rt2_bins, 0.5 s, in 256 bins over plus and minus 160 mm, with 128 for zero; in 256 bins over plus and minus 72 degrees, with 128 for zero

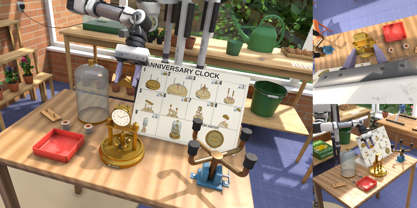R 684 350 247, 55 30 -78, 49 -87 1, 49. Base. Camera 1145 872 567, -67 -55 -50, -67 74 9

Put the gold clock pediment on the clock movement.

0 143 145 115 128 127 127 163 128 128 128
